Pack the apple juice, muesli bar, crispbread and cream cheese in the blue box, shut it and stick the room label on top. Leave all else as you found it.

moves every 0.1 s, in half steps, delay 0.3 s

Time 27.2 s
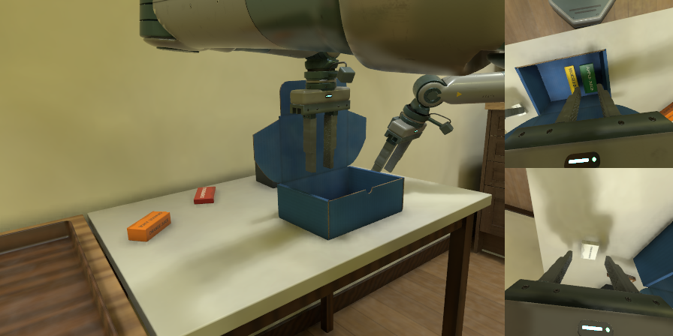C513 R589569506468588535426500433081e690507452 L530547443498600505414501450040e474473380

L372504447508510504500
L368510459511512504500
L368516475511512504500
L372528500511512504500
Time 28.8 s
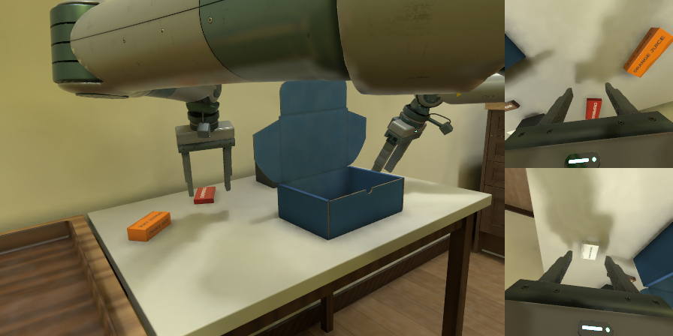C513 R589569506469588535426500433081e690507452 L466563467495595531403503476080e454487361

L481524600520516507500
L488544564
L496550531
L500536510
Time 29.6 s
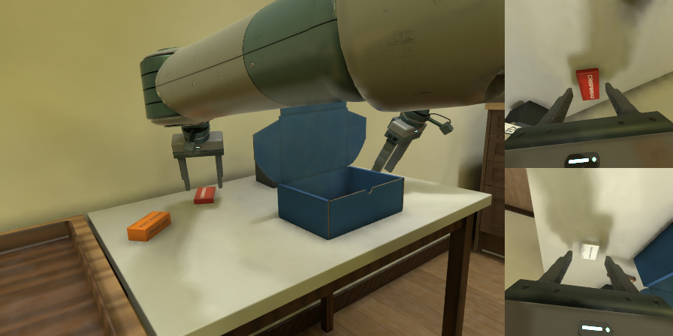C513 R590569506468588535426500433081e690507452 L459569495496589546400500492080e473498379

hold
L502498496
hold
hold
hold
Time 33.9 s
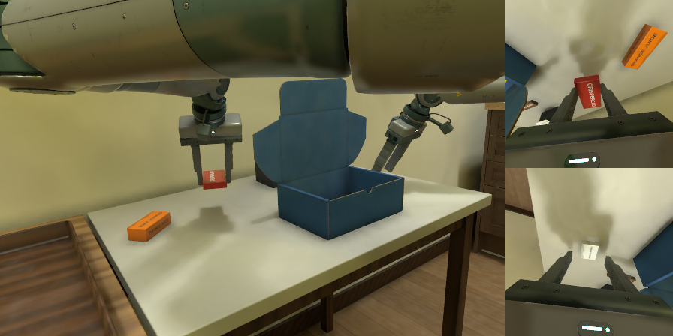C513 R590569506468588535426500433081e691507452 L473554455493588547401499487055e445485346

L559460380499480498500
L566458385499480498500
L574460393499478498500e500472497
L591464411497478500500e519466538
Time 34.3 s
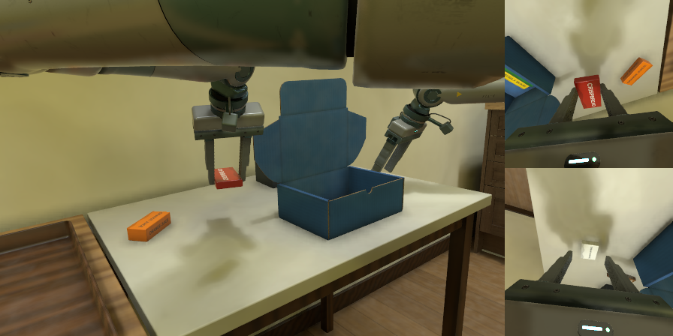C513 R589569506468588535426500433081e690507452 L482547434488588547403499477055e441480335

L607472433497478500500e535464576
L622484465497480500500
L629492497499482498500
L627502529499484498500
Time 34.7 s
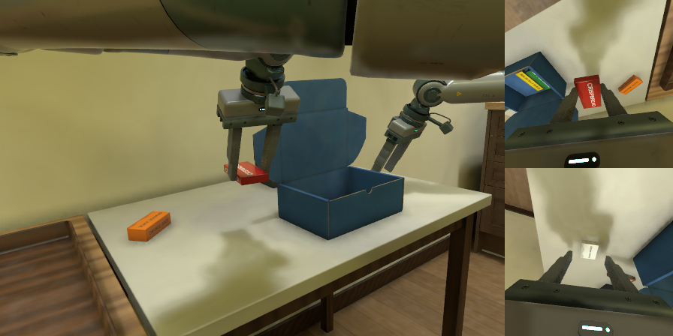C513 R589569506468588535426500433081e690507452 L495541418483588545406500465055e440476333

L623510549499488498500
L617514564500490500500e603506632
L611518574500494500500e605510618
L608518579500494500500e606512606
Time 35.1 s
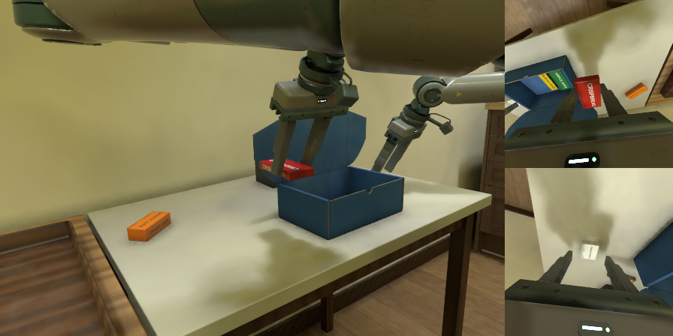C513 R590569506469588535426500433081e690507452 L514540417479588542410500456055e451472354

L606520580502494499500e607518594
L605520581502494499500e608522586
L605520581e609524578
L603520582502496499500e615522571
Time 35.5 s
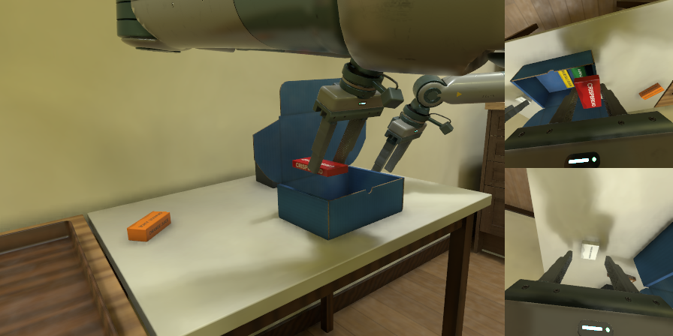C513 R590569506468588535426500433081e690507452 L533543429477588540413499451055e469473376

L601520579502496499500e613524562
L585516569502496499500e598522549
L566510553e577516535
L539504531
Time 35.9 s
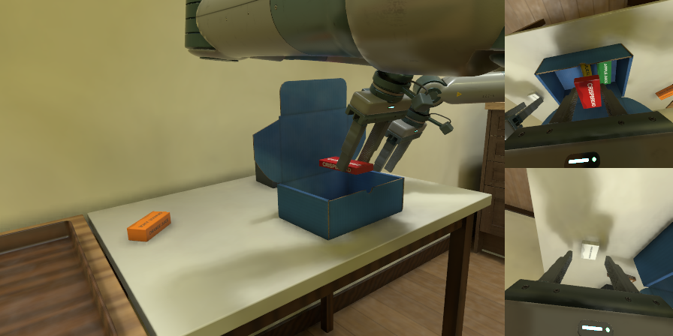C513 R590569506468588535426500433081e690507452 L553547446475589539415499448055e487476390

L518502514
L505498504502500499500
L502498499
hold
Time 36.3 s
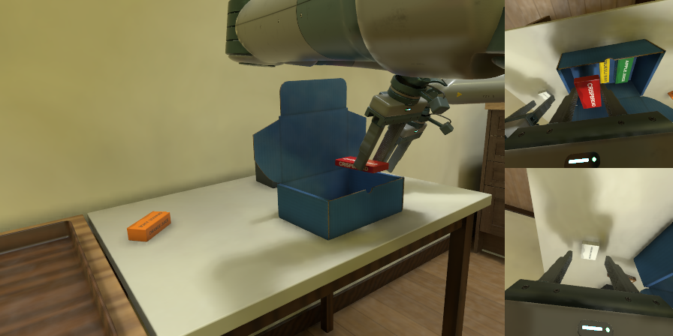C513 R590569506468588535426500433081e690507452 L563549454475589539416499446055e501479397

L500498497503500500500
hold
L498498497
L498498497500500500500
R499504498 L495506504
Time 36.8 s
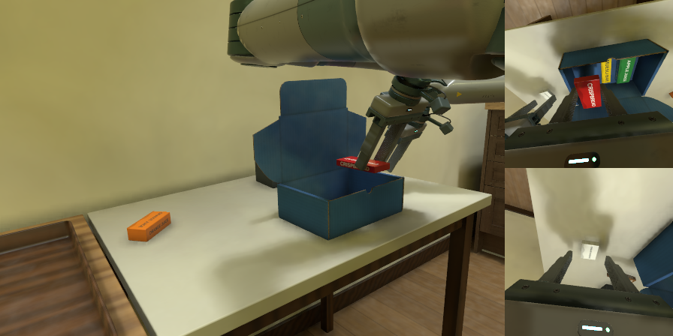C513 R590569506468588535426500433081e690507452 L564549455475588539416500446055e502479397

R499518498 L490524513
R497532500 L487554520
R496538501 L489586516
R496534501500500500472 L493602508e511564504
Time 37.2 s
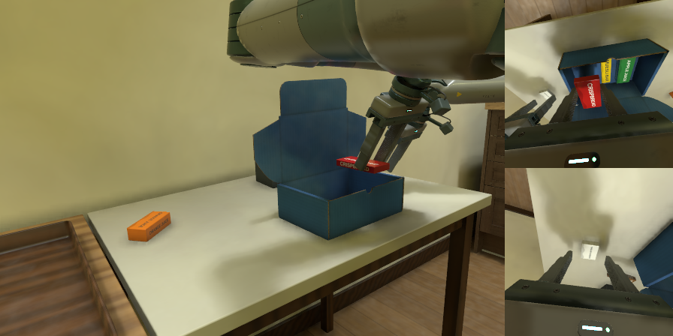C513 R590569506468588535426500433081e690507452 L563550455475588540416500446055e502479397

L498596501
R500506497501500502464 L499578498
L499560496
L498542497
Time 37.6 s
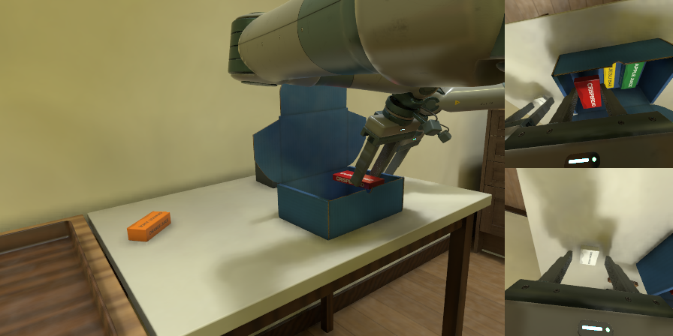C513 R589575506468588535426500433076e689509452 L562562458475588539416500446055e502487398

hold
L499508498500500500508
hold
hold
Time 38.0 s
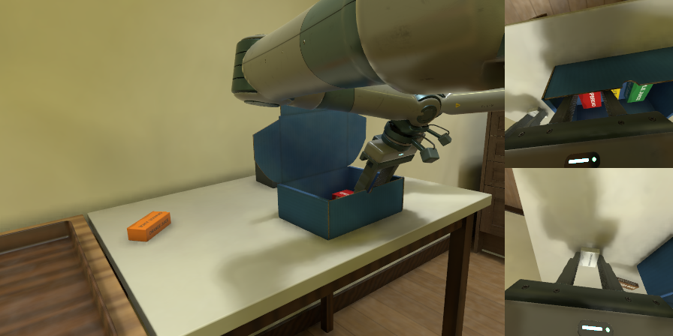C513 R589576506468588535426500433043e690510451 L562574458475588540416500446055e503495397

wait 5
L500498500
hold
hold
hold
L499472496
L501442494e500464503
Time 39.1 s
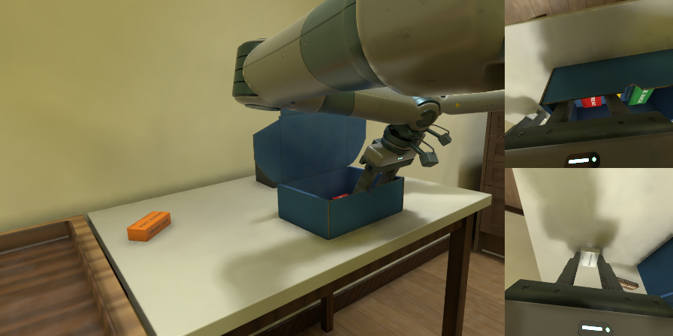C513 R589576506468588535426500433043e690510451 L561575458475588539416500446063e503496397

Re497502502 L502404493e494440502
R499496498e497502502 L502384489e493426500
R500474497 L492374483496508501500e478420491
R501446494 L480382477491516502500e468422484
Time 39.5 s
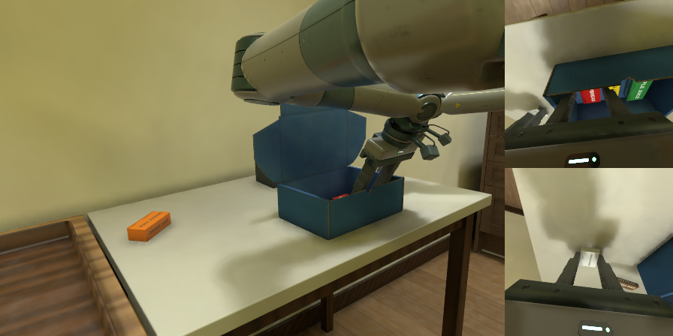C513 R589576506468588535426500433043e690510451 L562570458475588540416500446063e503493397

R506416478502502499500 L464408469487528502500
R513404458500504500500 L453436465484536505500
R512406430500508500500 L445458464481540505500
R507410414500508500500 L442470464479542506475
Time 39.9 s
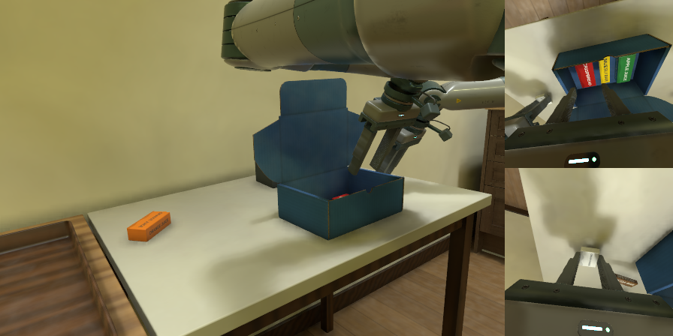C513 R589571506468588535426500433043e690508452 L560550456476589539413498451063e500480396

R491412406499508498500 L442474464479542506500
R474414407499506498500 L442476464480542503500
R448430406 L441478462480542503500
R427452405500504500500 L439478463478542504500
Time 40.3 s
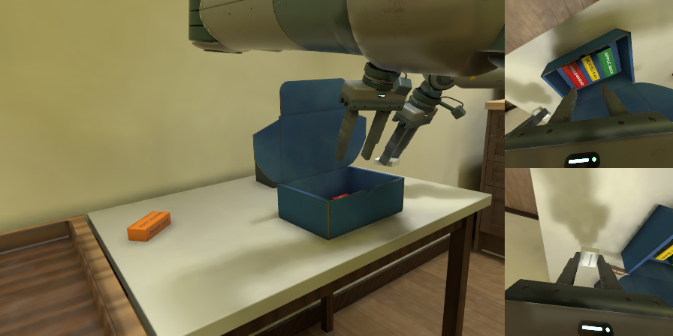C513 R591558497469588536424500436043e694502451 L552543450482592534405492470059e489474390

R410478405500504500500 L439476463479542506500
R404496410500504500500 L438476462479542506500e457480463
R399510414500504500500 L435474461481542505500
R401518420500504500500 L434474462481542505500
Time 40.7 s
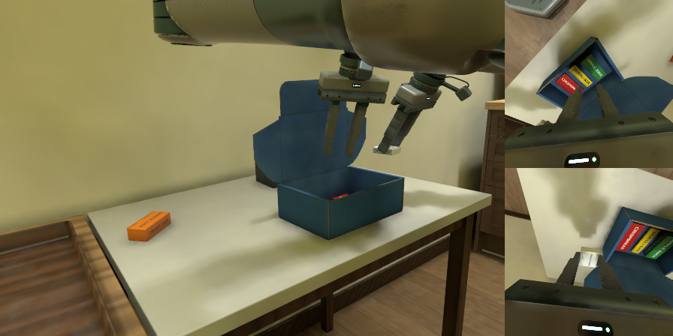C513 R583545479471588537421500438043e688499454 L541539444488596526401488499038e478471383

R416518433 L429472463479542506500
R437514447 L425470464479542506500
R463508468 L423468465479542506500
L421466465479542506500
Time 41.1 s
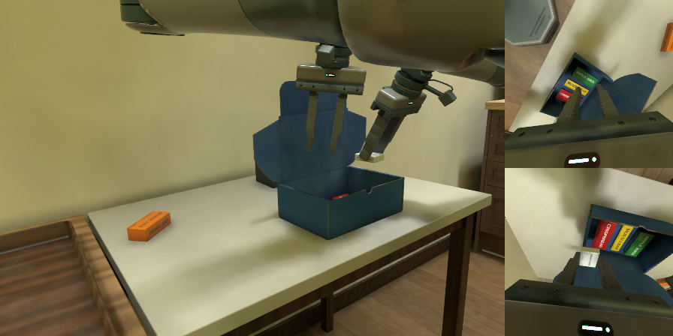C513 R566547465472588538420500440043e668502460 L531535438491598517404486525038e470468376

L415466467479542506500
L407464467479542506500
L400460468479542506500
L394456470479542506500e471482459
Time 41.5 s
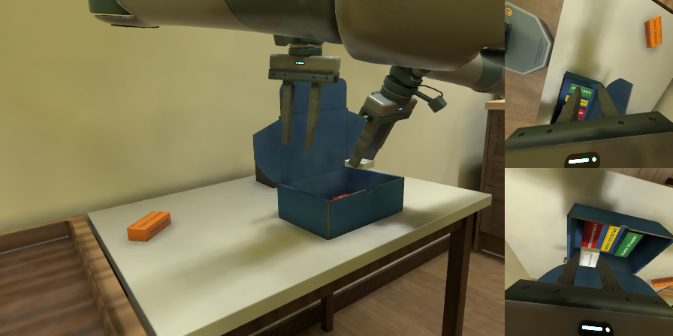C513 R560549460472588538420500441043e658504462 L519531433491599509412488547038e464466369

L387454470481540505500e474478459
L384454473481540505500e480458457
L399458476482534503500e487458463
L421466482488526504500
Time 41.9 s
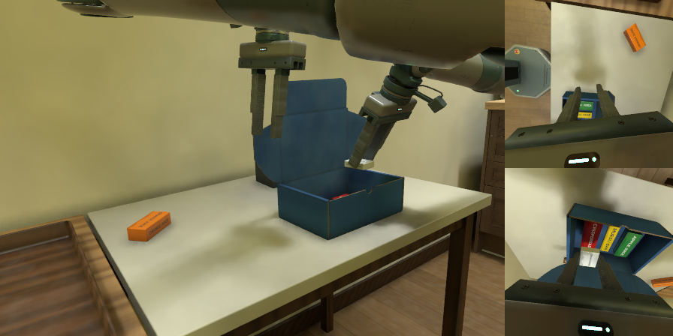C513 R560549460472588538420500440043e658504462 L501524427489599498429493570038e458464362

L454478490492516503500
L476488495
L493494498
R502498499500502500500
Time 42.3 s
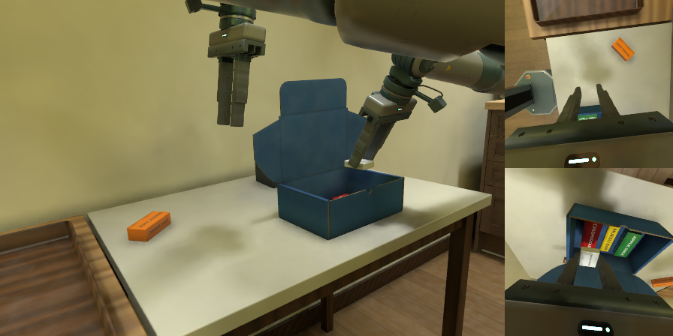C513 R560549460472588538420500440043e658504462 L484517423486599491444499583038e455458354

hold
hold
hold
hold
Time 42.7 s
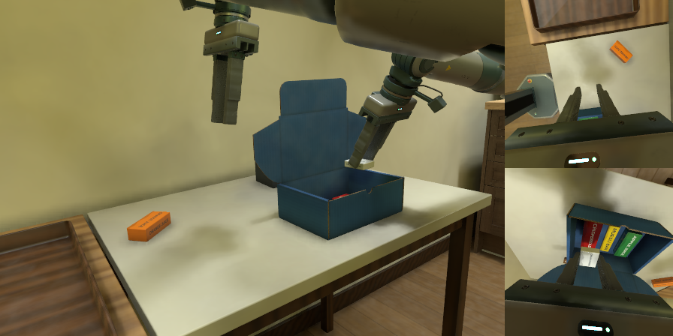C513 R560549460472588538419500441043e658504462 L483517423485598490445500584038e454457354

hold
L502500499
R502498499
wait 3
R496518505
R491538512
R491568512
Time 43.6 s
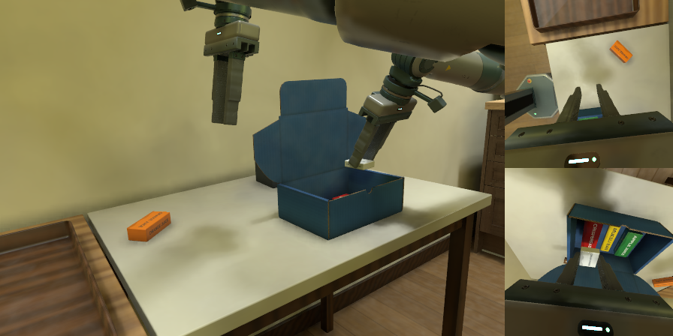C513 R560549460472588538419500441043e658504462 L483517423485598491445500584038e455457354

R495584506
R498582501
R502570499
R500552497
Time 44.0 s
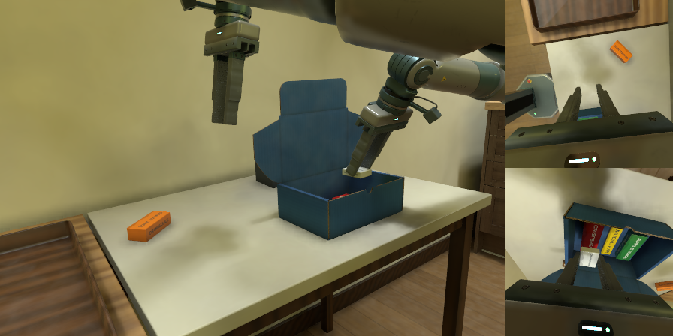C513 R559557462472588538419500441043e658507461 L483517423485598491445500584038e455457354

R500540497
R500526497
R499510498500500500508
R502502499
